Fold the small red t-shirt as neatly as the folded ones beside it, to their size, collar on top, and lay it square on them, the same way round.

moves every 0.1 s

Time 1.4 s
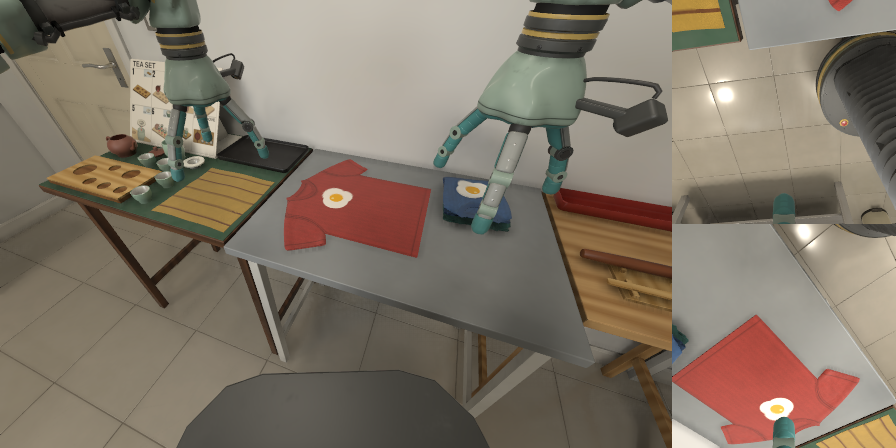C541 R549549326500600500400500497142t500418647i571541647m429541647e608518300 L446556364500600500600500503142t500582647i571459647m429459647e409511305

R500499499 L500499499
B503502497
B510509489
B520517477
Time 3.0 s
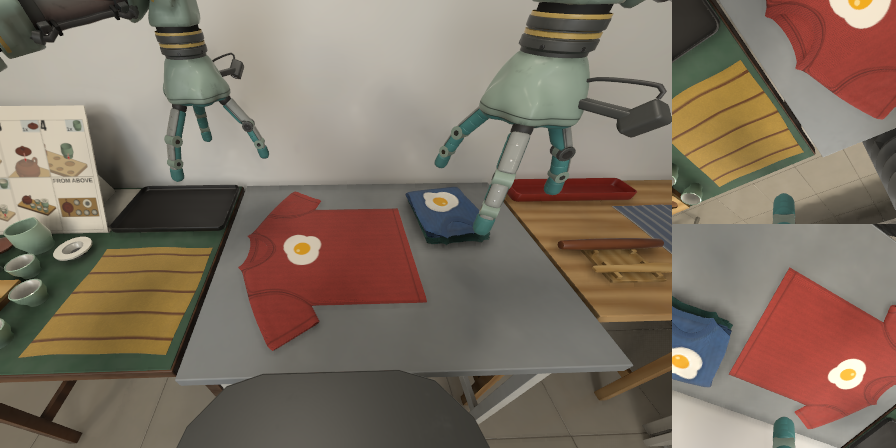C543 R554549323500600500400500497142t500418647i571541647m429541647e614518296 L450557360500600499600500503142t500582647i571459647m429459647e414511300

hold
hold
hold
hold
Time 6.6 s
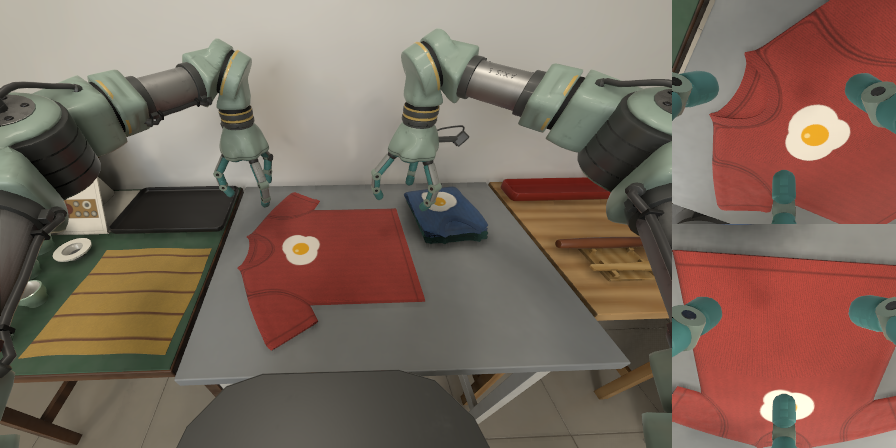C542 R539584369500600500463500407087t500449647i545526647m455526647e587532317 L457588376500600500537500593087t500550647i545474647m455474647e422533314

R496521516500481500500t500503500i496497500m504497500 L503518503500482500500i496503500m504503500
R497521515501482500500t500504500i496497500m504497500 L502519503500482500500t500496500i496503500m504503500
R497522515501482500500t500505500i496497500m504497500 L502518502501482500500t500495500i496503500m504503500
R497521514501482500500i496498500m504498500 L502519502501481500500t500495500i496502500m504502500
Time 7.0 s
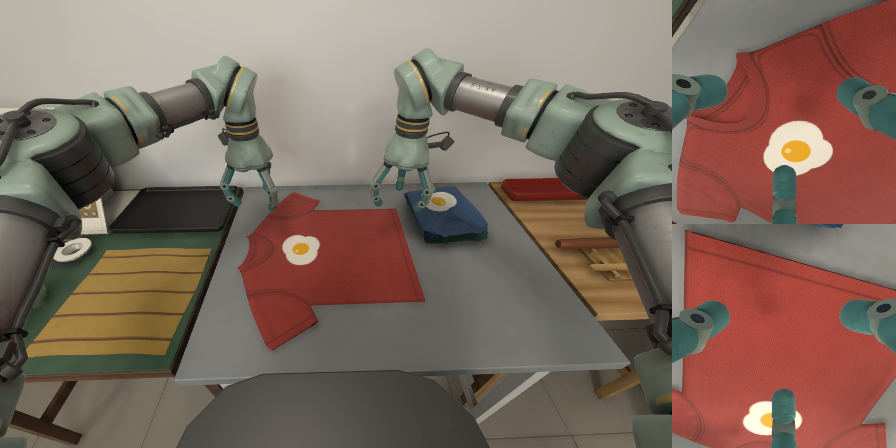C542 R538591374500600500482500402076t500455647i540523647m460523647e583535319 L458594377500600500519500598076t500544647i541477647m459477647e423537315

R498522513500482500500t500505500i496498500m504498500 L502519502501482500500t500495500i495502500m505502500
R499523513500485500500t500505500i496498500m504498500 L502520502500485500500t500496500i495502500m505502500
R499524513500489500500t500505500i496498500m504498500 L503521501500489500500t500495500i496502500m504502500
R499525512500492500500t500505500i496498500m504498500 L503521501500492500500t500496500i496503500m504503500
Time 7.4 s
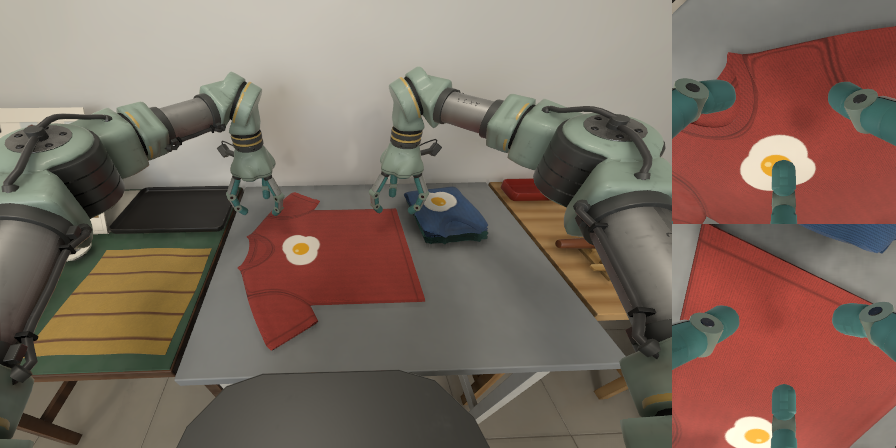C542 R537599379500600500497500400066t500461647i536521647m464521647e579539321 L458601378500600500503500600065t500539647i536479647m464479647e424541316

R499525511501494500500t500505500i496498500m504498500 L502522501500494500500t500495500i496503500m504503500
R499524509501495500500t500505500i496497500m504497500 L501520501500495500500t500496500i496503500m504503500
R500523507501495500500t500503500i496497500m504497500 L501519500500495500500i495502500m505502500
R501520503t500503499i497498499m503498499 L501516499t500496499i495503499m505503499
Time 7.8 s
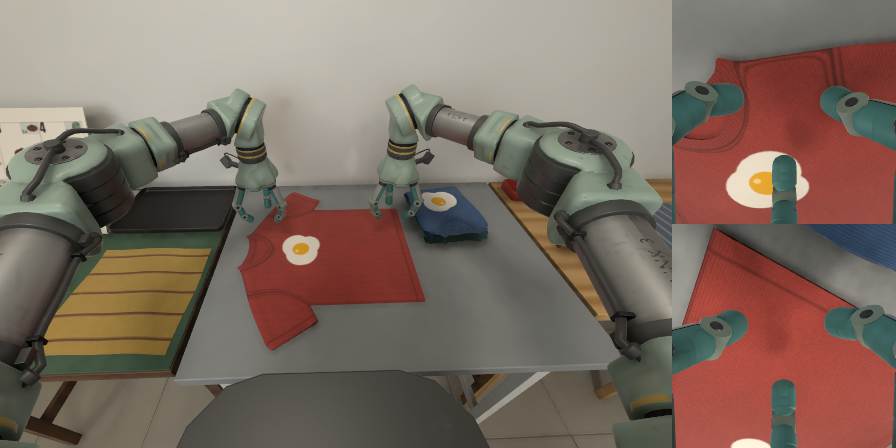C542 R537606382500600500503500400056t500466647i532518647m468518647e576544322 L459607379500600500497500600054t500534647i531482647m469482647e424545317

R501517501t500507498i491495498m509495498 L501513499t500491498i488506497m512506497
R500513499t500499500i498499500m502499500 L500511498t500501500i499501500m501501500
R500510498t500502500i496498500m504498500 L500508498t500503501
R500506498t500496501i502502501m498502501
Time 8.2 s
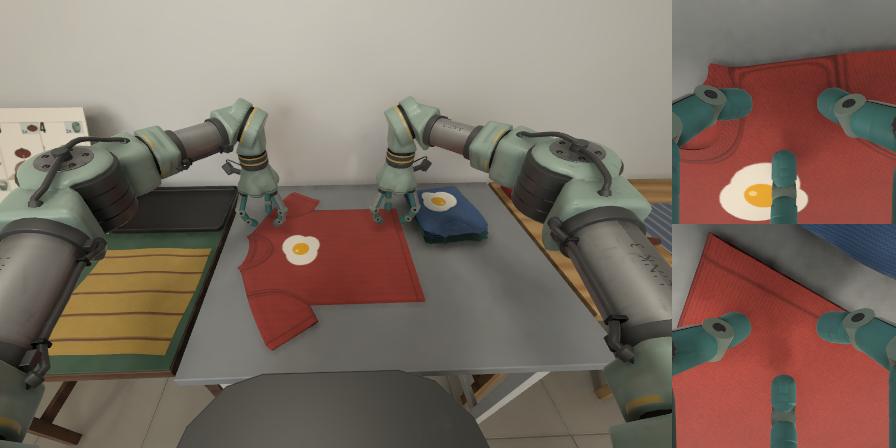C542 R537611382500600500504500400047t500468646i527516646m473516646e576547323 L459611379500600500496500600049t500533646i528484646m472484646e424548317

hold
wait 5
R500498498 L500498498
R500497497 L500497497
hold
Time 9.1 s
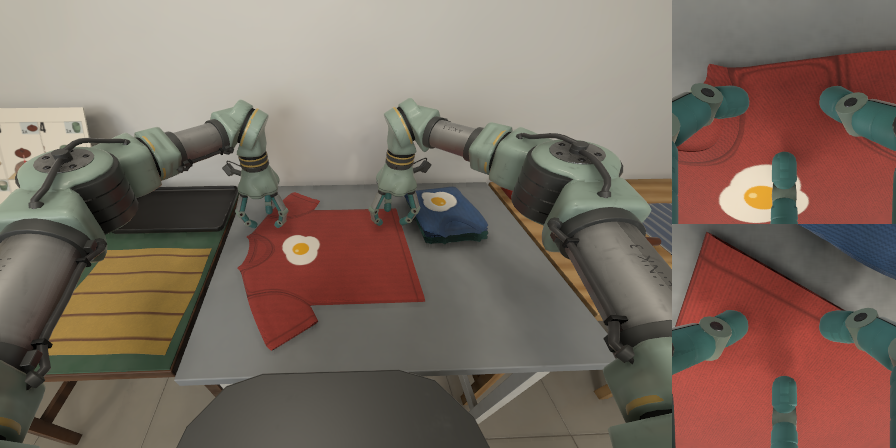C542 R537612382500600500504500400052t500466646i529517646m471517646e576548323 L459612379500600500496500600051t500534647i529483646m471483646e424549317

hold
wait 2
R500501498 L500501498
R500505498 L500504498
R500509498 L500506498
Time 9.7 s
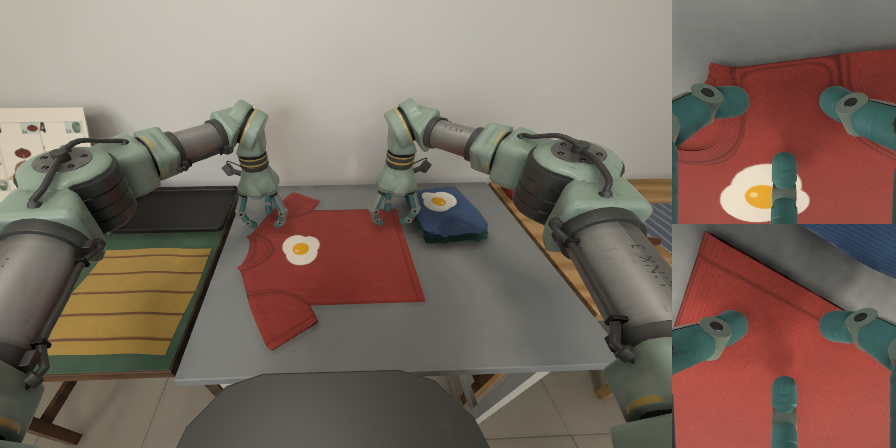C542 R537612382500600500504500400052t500466646i529517646m471517646e576548323 L459612378500600500496500600051t500534647i529483646m471483646e424549317

R500512499 L500506499
R500512499 L500504499
R500509499
R500506498
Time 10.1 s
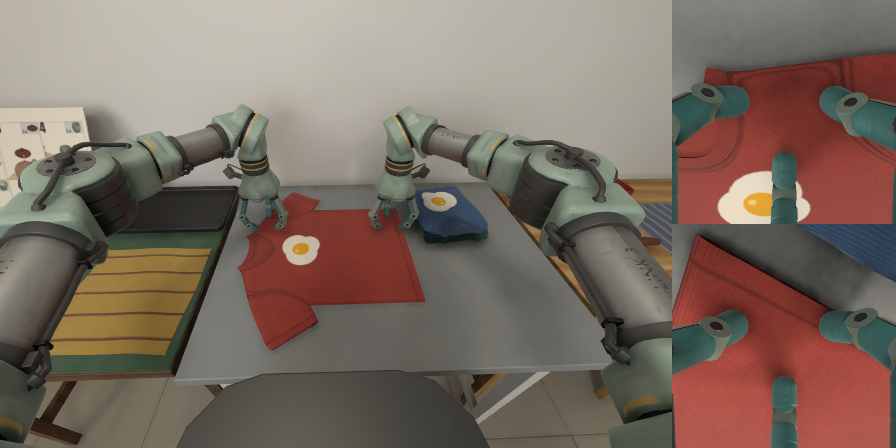C542 R537616382500600500504500400052t500466646i529517646m471517646e576551323 L459614378500600500496500600051t500534647i529483646m471483646e424550317

R500503498 L500499498
R500503498 L500500498
R500503498 L500501498
R500503498 L500502498
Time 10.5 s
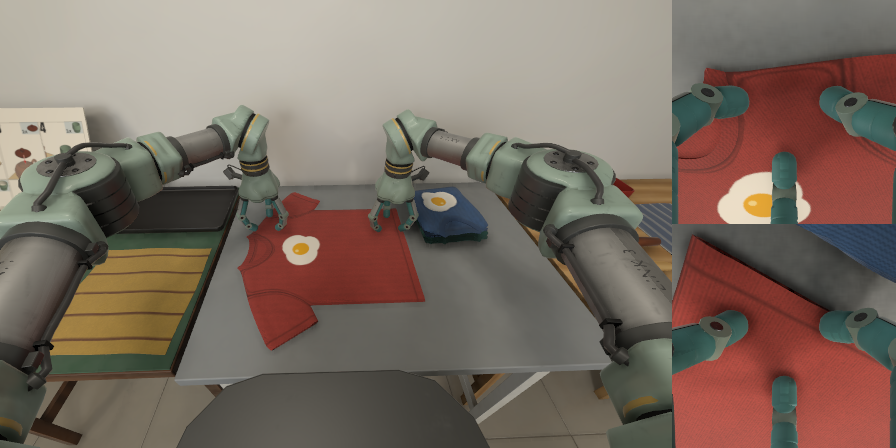C542 R537617382500600500504500400052t500466646i529517646m471517646e576551323 L459614378500600500496500600051t500534647i529483646m471483646e424550317

R500503498 L500502499
L500503499
L500503499
Rm499500501 L500503499
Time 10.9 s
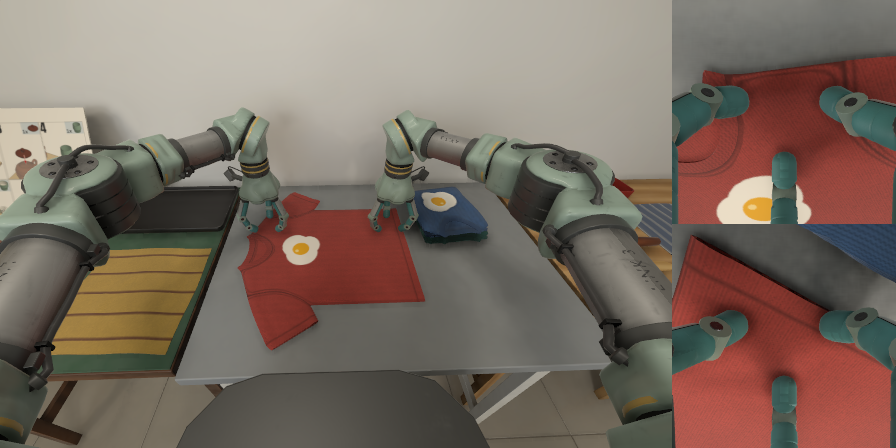C542 R537617382500600500504500400052t500466646i529517646m471517646e576551323 L459615379500600500496500600051t500534647i529483646m471483646e424551317

Ri501500501 L500503499
L500503499
R500502499
hold
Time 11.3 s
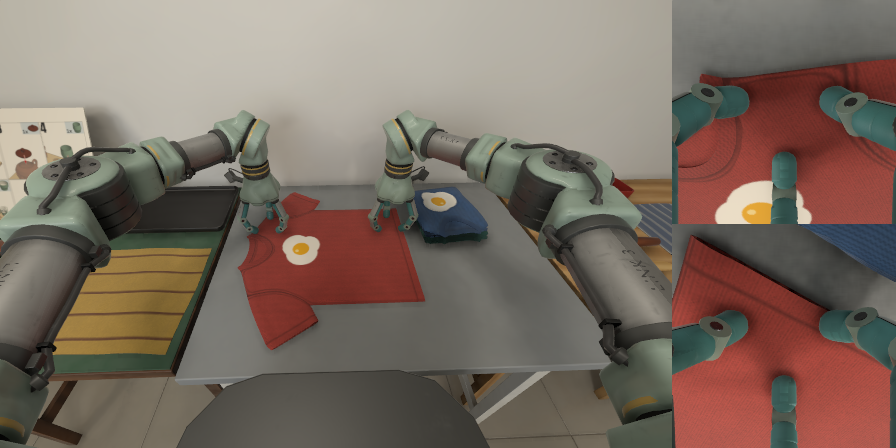C542 R537617382500600500504500400051t500466646i529517646m471517647e576551323 L459616379500600500496500600051t500534647i529483646m471483646e424552317

Rm498501501
Rt500501501
R501502498
hold
hold
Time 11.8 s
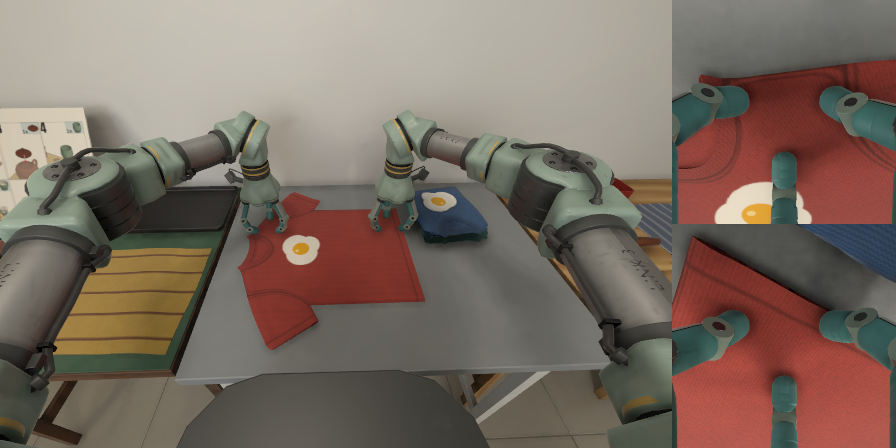C542 R537617382500600500504500400051t500467647i529517647m471517647e576551323 L459617379500600500496500600051t500534647i529483646m471483646e424552317

Rm498500500
Rt500500499 L500499498
L500500498
Rt500499499 L500502498
L500504499
Rm498501501 L500505499
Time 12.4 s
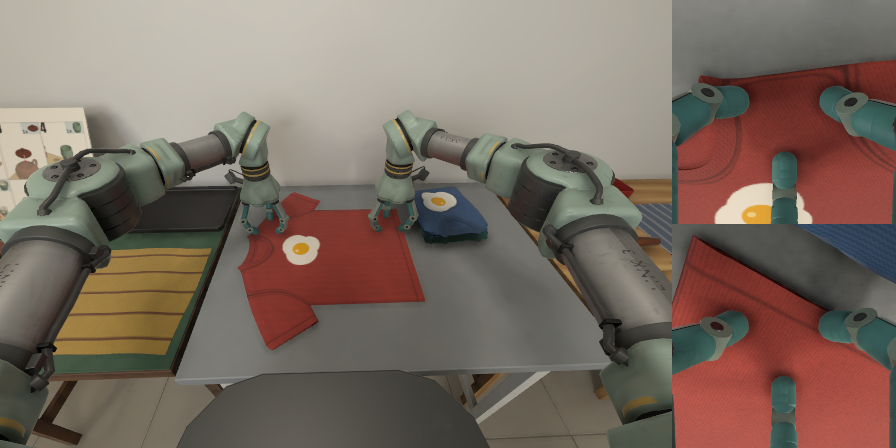C542 R537617382500600500504500400051t500466646i529517647m471517646e576551323 L459617379500600500496500600051t500534647i529484646m471484646e424552317

hold
R500502499i502501501 L500503499
Lm500499501
hold
Li500499501m499499501
L500502498
Ri503501501
hold
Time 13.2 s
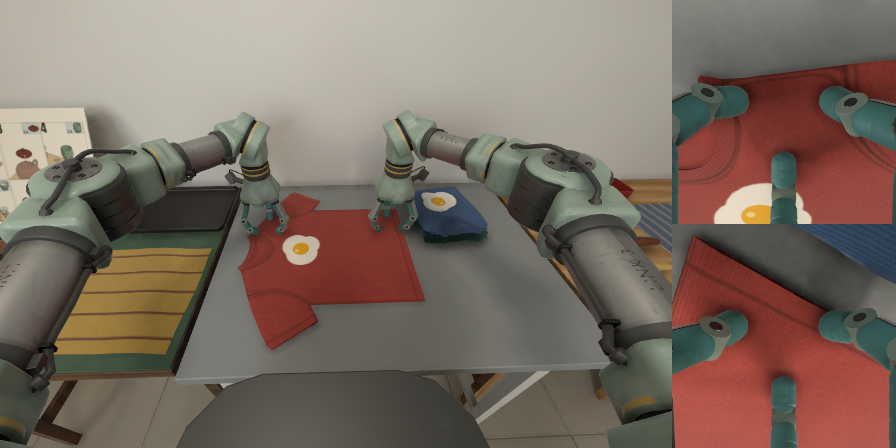C542 R537617382500600500504500400052t500466646i529517647m471517647e576551323 L459617379500600500496500600051t500534647i529483647m471483646e424552317

Li500499500
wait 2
Rt500501500i498498500m502499500 Lt500498500i497501500m502501500
Rt500508499i489494497m511494497 Lt500493498i492505498m508504498
Rt500514496i482489493m518490493 Lt500489496i486508495m513508495
Rt500515495i481489492m519489492 Lt500489496i487508495m513508495
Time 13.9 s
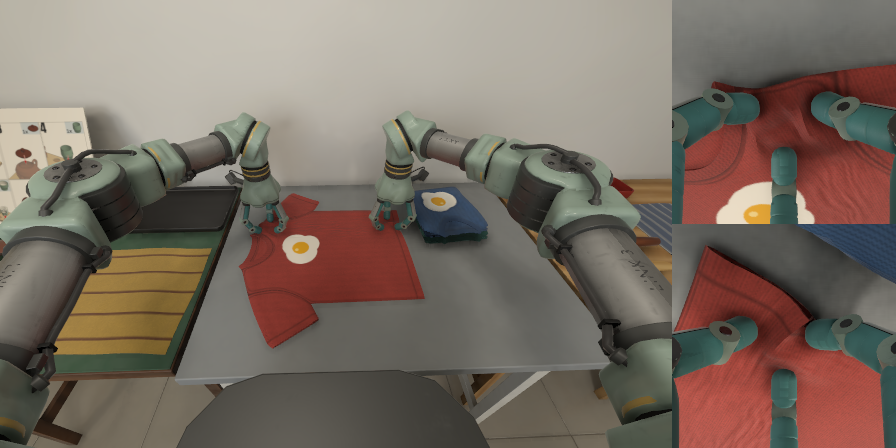C542 R537617382500600500504500400028t500475644i517510643m482511643e576552323 L459618379500600500496500600033t500526644i520488644m479488644e424552317

Rt500511497i487493495m513492495 L499501499t500490498i488507496m512507496
R500500498t500503500i497498500m503498500 Lt500495500i495503499m506503499
R500500498t500499502i503502503m497501503 L500500498t500499501i500500501m501500501
R500501498t500497502i505503504m495503504 L500501498t500501502i503498503m498498503
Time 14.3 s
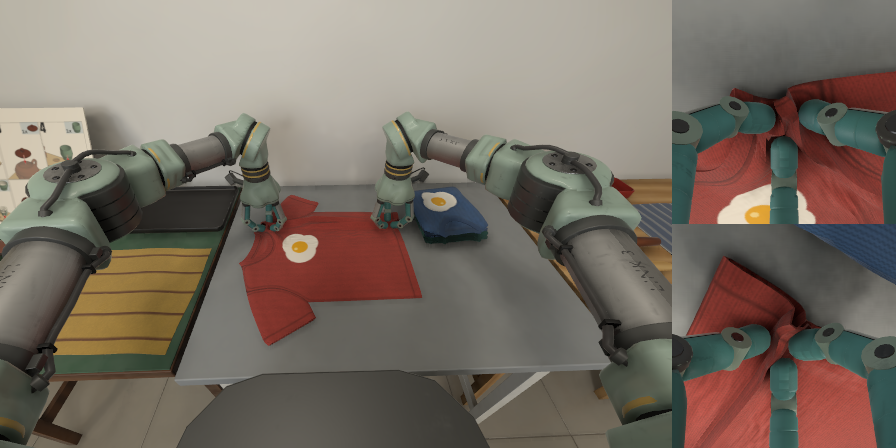C542 R537618382500600500504500400015t500481643i511507642m488507642e576552323 L459618378500600500496500600018t500519643i514492642m486492642e424552317

Rt500497503i505503504m495503504 Lt500502502i504498503m497498503
R500502499t500496503i504502503m496503503 Lt500503502m496498502
Li503498502m497498502
R500503499t500497502 L500503499m497498502
Ri503501502m497501502 Lt500503502
Rt500495502i505503502m495503502 Lt500504502i505497502m495498502
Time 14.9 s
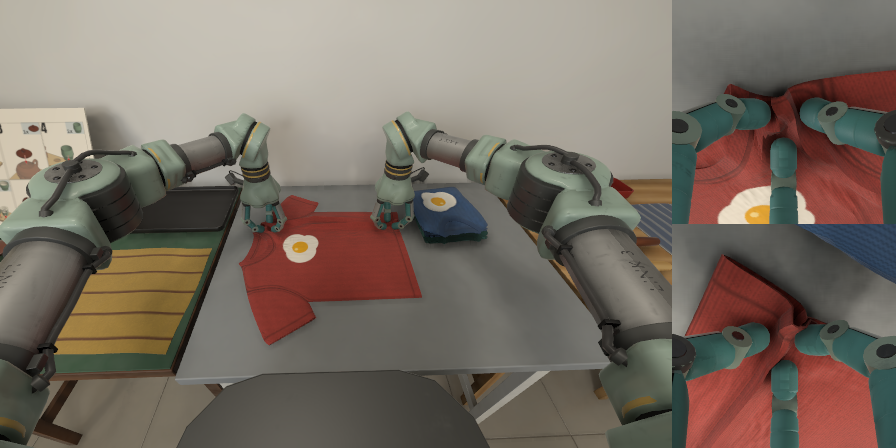C542 R537618382500600501504501400019t500481645i514509644m486509644e576552323 L459618379500600500496500600022t500520645i516491644m484490644e424552317

Rt500493502i508504502m492504502 Lt500506502i507496502m493496502
Rt500492502i509505502m491505502 L500502499t500507502i507496502m492496502
R500503499t500492502i510505502m490505502 Lt500507502i507496502m493496502
Rt500492502i510505502m491504502 Lt500507502i507496502m493496502
